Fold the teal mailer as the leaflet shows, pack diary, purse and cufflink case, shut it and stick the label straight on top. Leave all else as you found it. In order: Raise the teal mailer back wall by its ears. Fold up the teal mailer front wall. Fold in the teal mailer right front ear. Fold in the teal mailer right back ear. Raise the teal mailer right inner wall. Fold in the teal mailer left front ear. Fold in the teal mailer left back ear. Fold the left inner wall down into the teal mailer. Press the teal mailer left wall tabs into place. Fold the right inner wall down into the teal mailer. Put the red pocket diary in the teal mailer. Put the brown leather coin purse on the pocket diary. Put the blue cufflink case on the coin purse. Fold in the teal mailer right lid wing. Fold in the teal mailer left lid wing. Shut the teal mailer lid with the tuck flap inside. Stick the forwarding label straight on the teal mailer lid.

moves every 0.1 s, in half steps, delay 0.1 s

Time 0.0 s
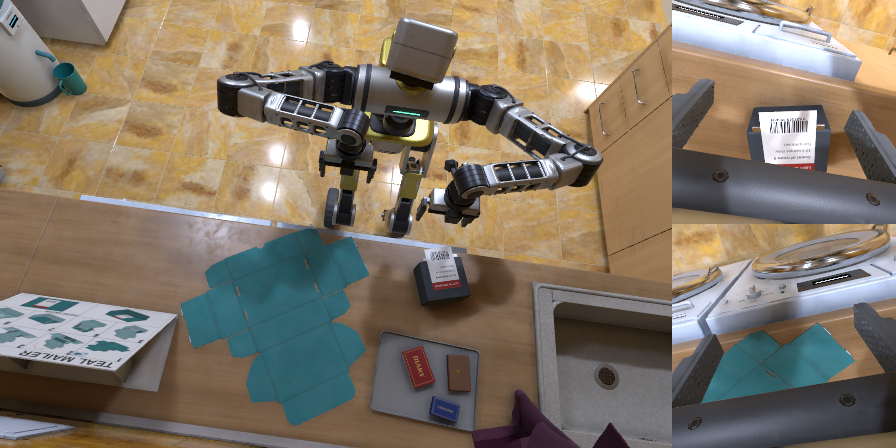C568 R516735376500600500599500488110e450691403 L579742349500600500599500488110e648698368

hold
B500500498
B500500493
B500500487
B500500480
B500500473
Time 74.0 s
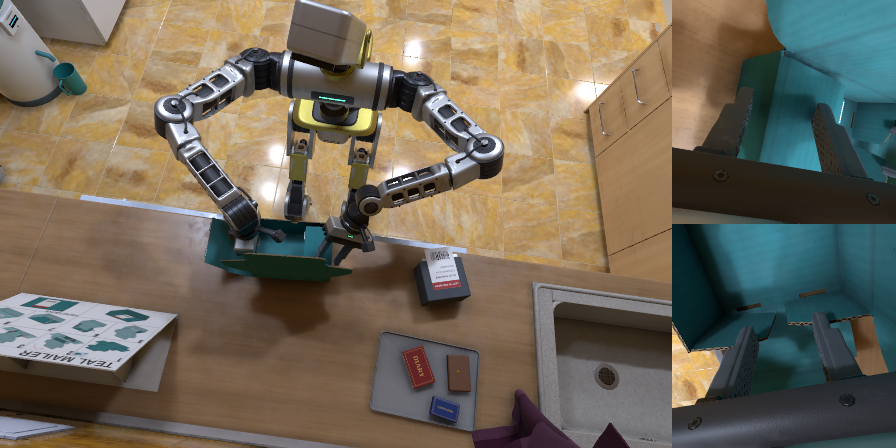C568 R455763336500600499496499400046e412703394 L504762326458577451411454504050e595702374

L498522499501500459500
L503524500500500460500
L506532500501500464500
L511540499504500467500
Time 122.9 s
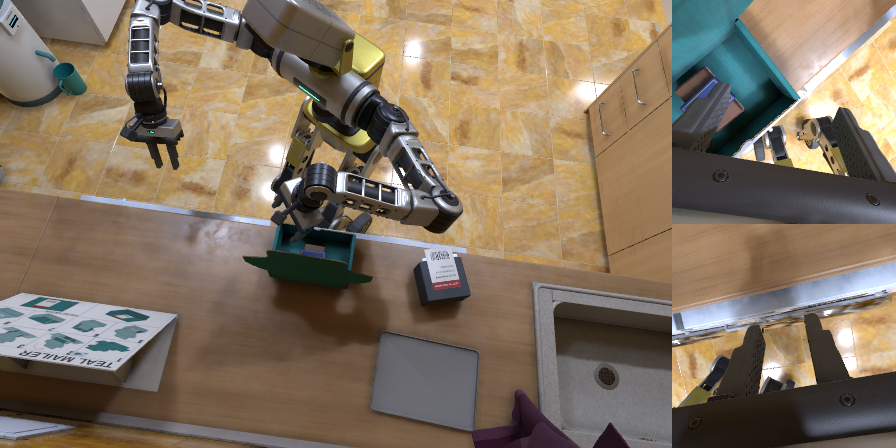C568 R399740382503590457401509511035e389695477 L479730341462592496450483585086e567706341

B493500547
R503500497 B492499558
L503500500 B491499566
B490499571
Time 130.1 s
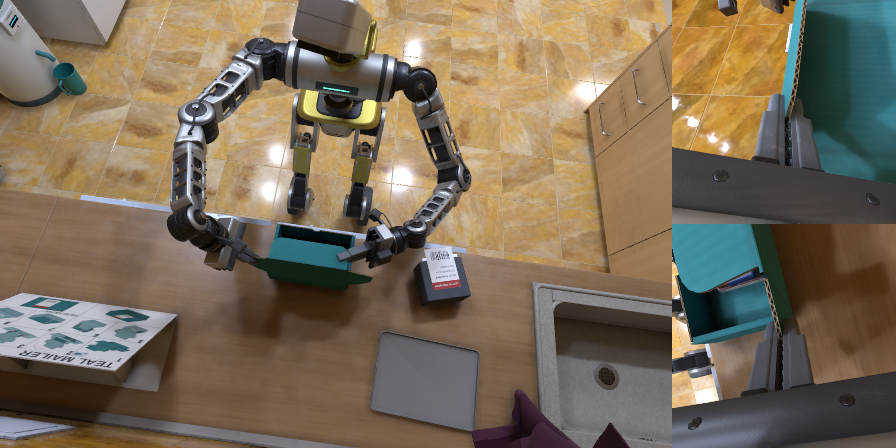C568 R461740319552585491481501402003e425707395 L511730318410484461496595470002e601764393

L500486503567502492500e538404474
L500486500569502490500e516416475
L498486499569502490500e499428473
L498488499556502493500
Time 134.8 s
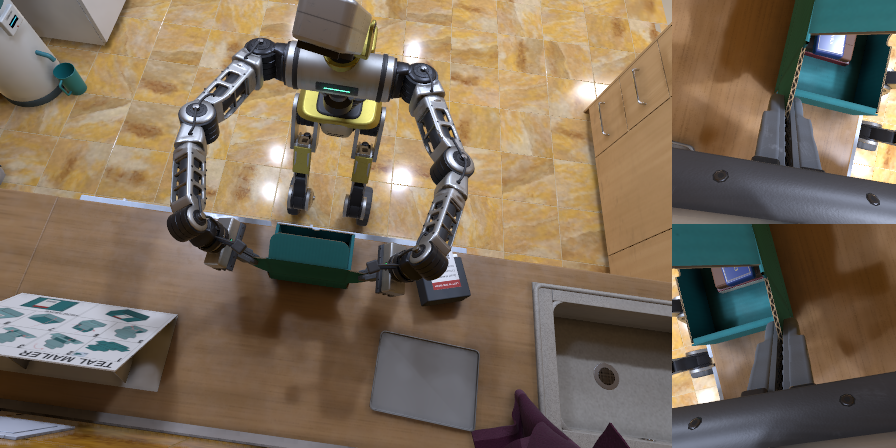C568 R461740319552585491481502402002e426707395 L526740311447585507510498599002e580713372

R506500521499550502500 L499500517498452499500
R507498519500552500500 L499500517500448500500
R509500518500554500500 L497500516500446500500
R511500515500554500500 L496500517500444500500
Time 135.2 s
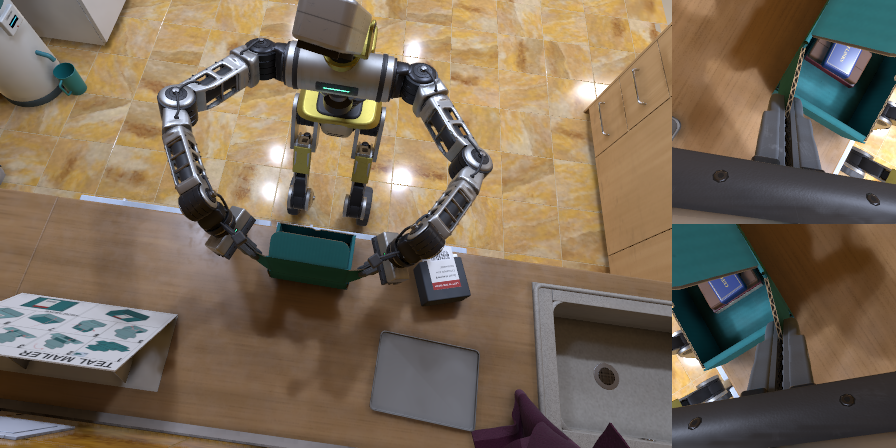C568 R462740323545585473449501414002e412704404 L525740313448585488477499597002e594716375

R512500513497554500500 L494500516498444499500
R512500513497554500500 L491502516498446499500e520478514
R512500513497554500500 L491502516497446500500
R515500513496554499500e514454512 L490502518496446502500
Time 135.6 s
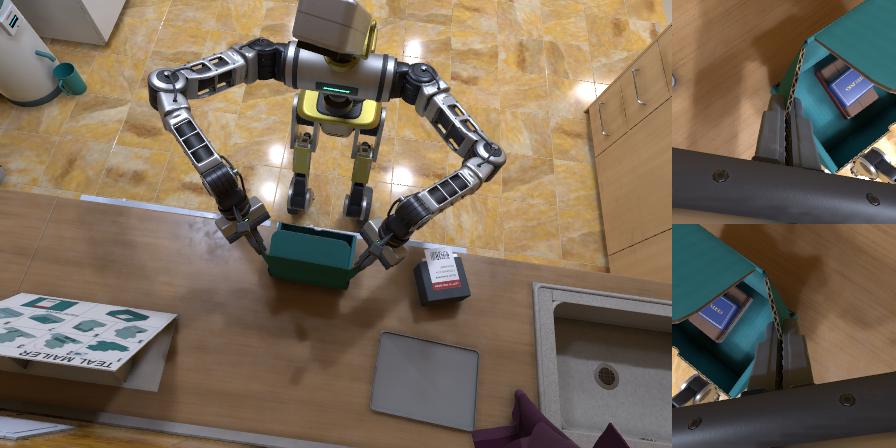C568 R464740326531584456419499442002e408697411 L524740317457584467440501580002e601713379

R515502513493554499500e523450507 L489504517495446503500
R517502511491554498500 L489504517492448503500
R517504511490552497500 L489506517490448505500
R517506511487552497500 L487506515489448507500
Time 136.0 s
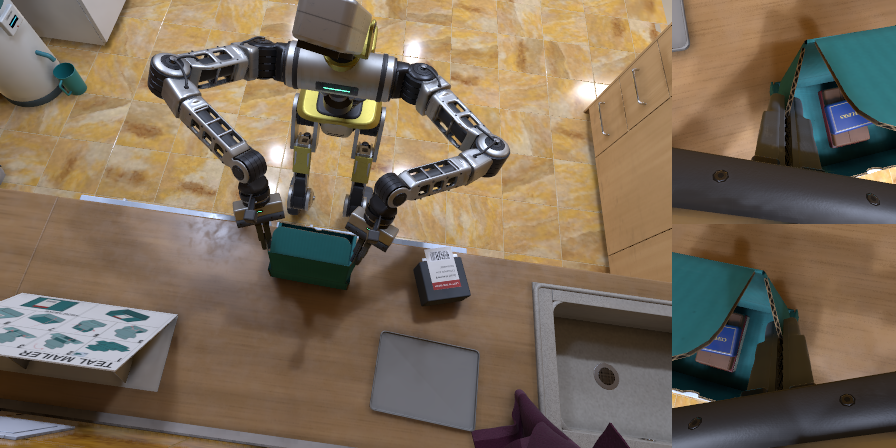C568 R468741329511581442402497478002e412688412 L522740320473581448413503550002e601709380

R518506513484552494500 L487508515487448510500
R518508513482550493500 L487508515485450511500
R514512514477536496500 L493512518478466510500
R507518519467516501500 L497518521469486508500
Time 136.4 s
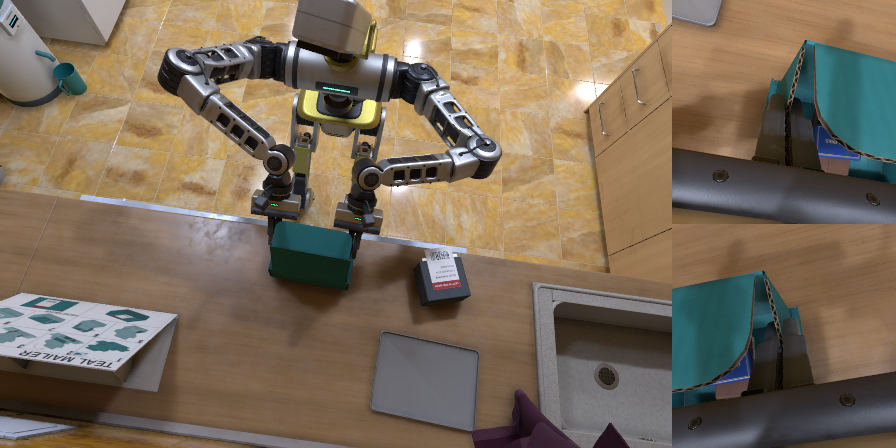C568 R471742331489573433401500517002e422682409 L519742324491573432401499513002e594707377

R503522524465502504500 L502520523465498504500
R502524523465500504500e512506489 L502522523465500504500
R503526521465502504500 L503524521464500506500
R504528520465502504500 L503526518465500504500
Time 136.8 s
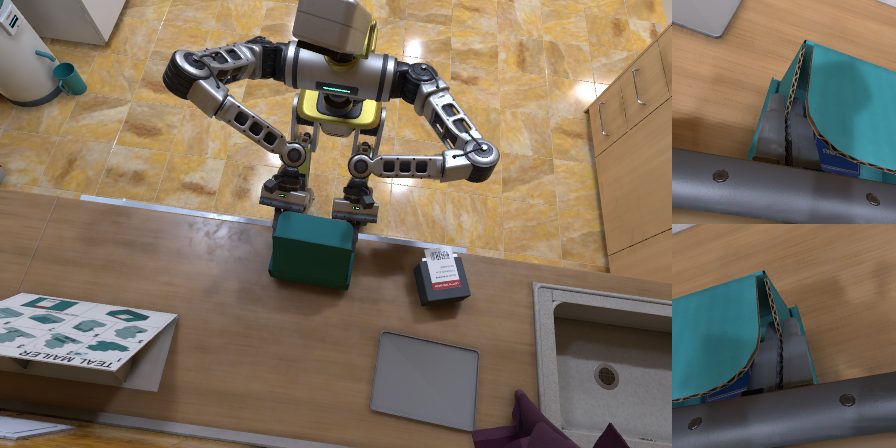C568 R472745335483553417403503522002e425682408 L519746328492553416400496507002e596712377

R503524515469500502500 L501522514469500502500
R502520510477500502500 L498518512477500502500e484482494
R502512507489500501500 L499510507489500501500e477454496
Le487468500
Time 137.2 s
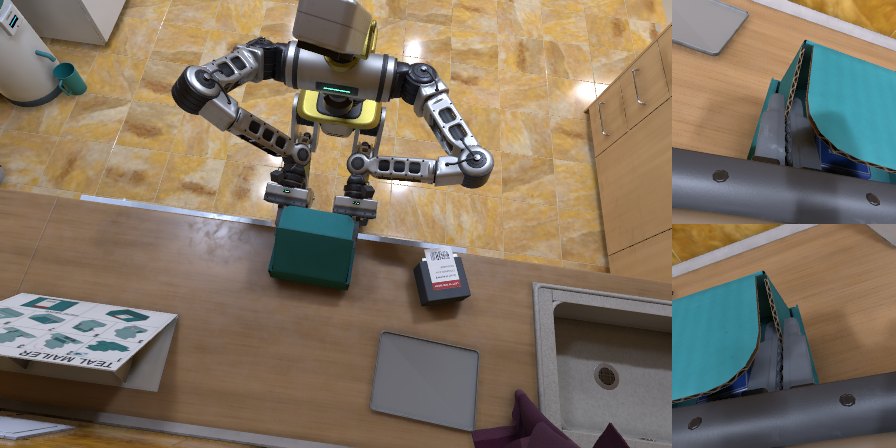C568 R473750339481530407402505521002e429687402 L520750332490531405401494508002e594715376

R502504501501500498500 L500500500501500498500
hold
R501504498501500498518
hold
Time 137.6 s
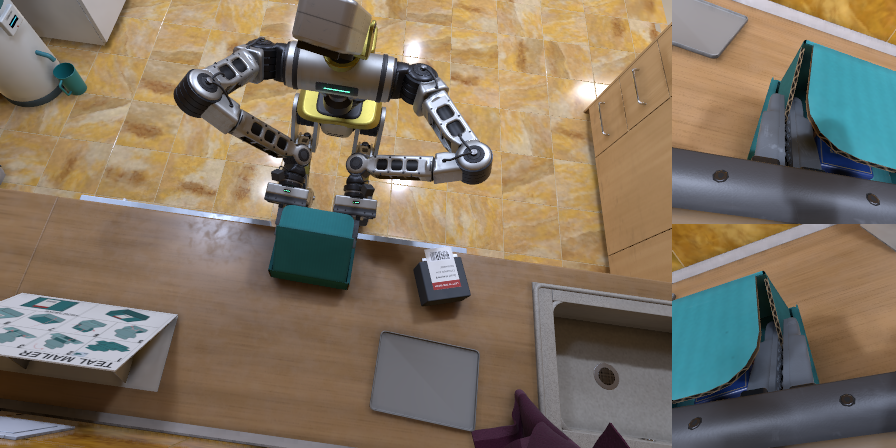C568 R473750339481528406402505521002e429688401 L520751332490529405401494509002e593712376

hold
R498500499
hold
R501496514
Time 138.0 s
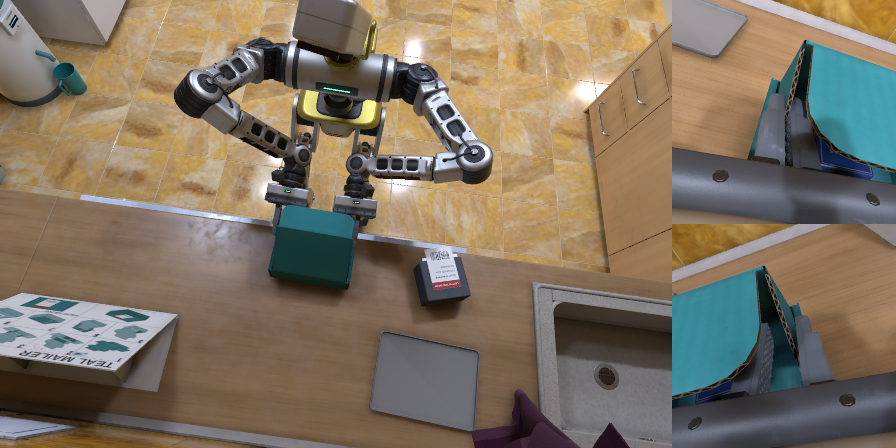C568 R473751339482529406402506521020e429688401 L520751332490529405401494509002e593711376

R504490535e506486505
R508484546
R511484549
R507490535
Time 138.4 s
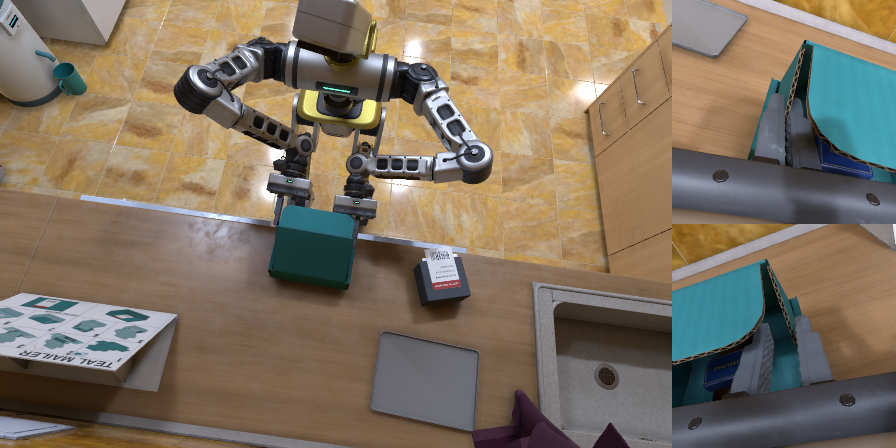C568 R475748347482529406402506521020e430686402 L520751332490530405401494509002e593711376

R501496514
hold
hold
R477494527522484514540
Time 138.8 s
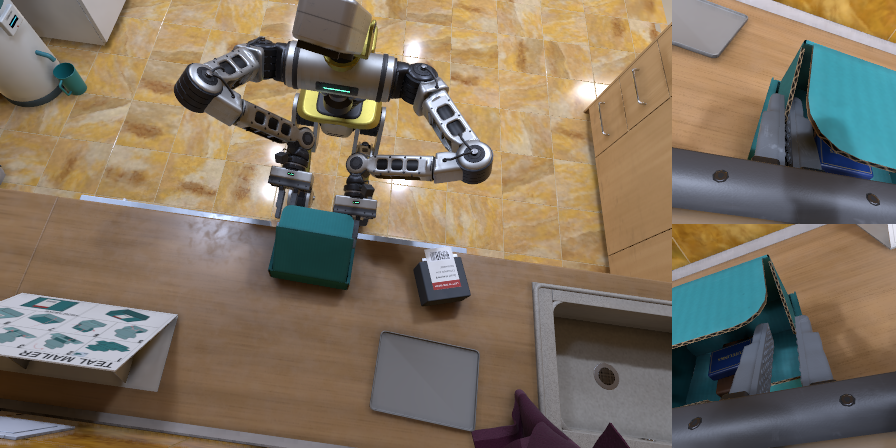C568 R475747350481529406402506521020e430685402 L520751332490530405401494509002e593711376

R455488553546468526500
R454480560555462528500e385458628
R470474545555460528500e413474620
R494462519543454526500e451476595
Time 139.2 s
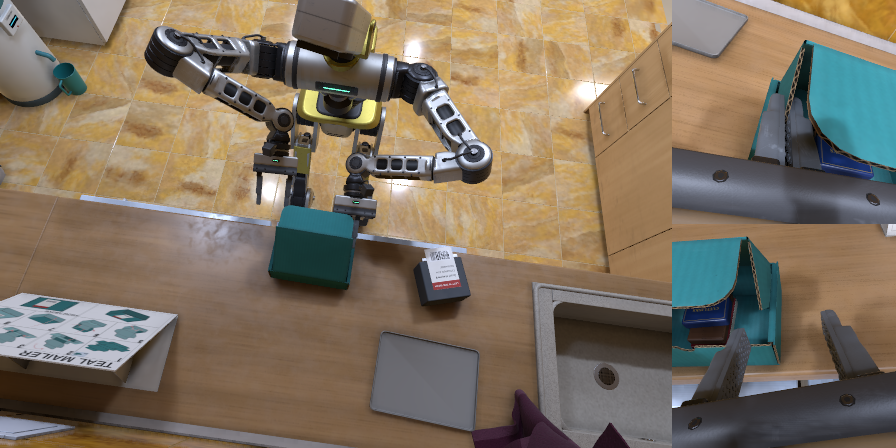C568 R467744360494556417401486498060e414678420 L520751332490529405401495509002e593711376

R514450496532450524500
R532446475526446522500
R548442459524444521500e510504479
R563446451523442522500e524512444
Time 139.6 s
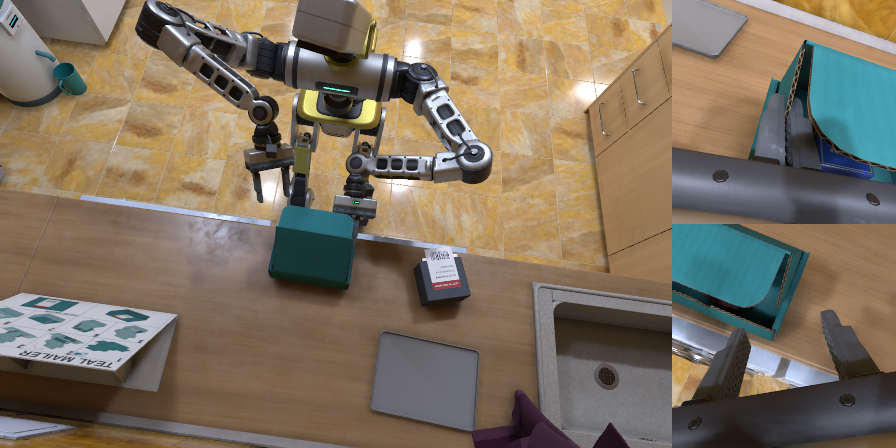C568 R471733358511574433413474458060e408673434 L520751332490530405401495509002e593711376

R573458449526440522500
R585474449525436516500
R594494451526432509500
R597514457526432504500
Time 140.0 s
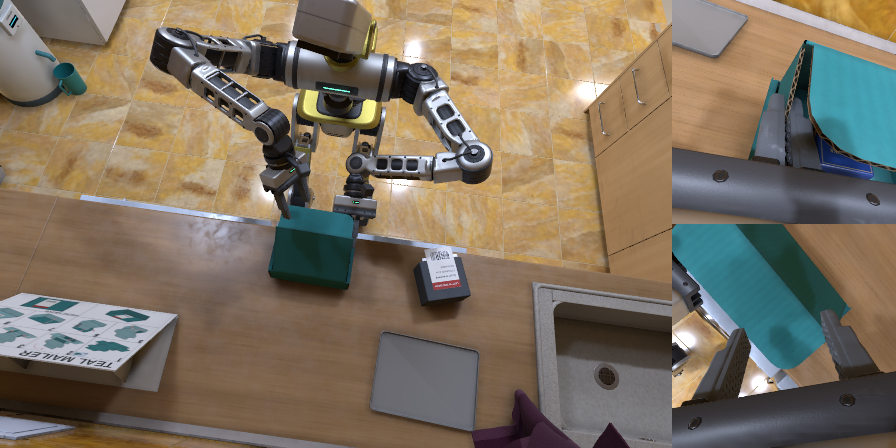C568 R488725347525587458445477420060e417676419 L520751332490530405401495509002e593711376

R598530462526432504500
R580534474519448503500
R551530486508474499500
R524520494
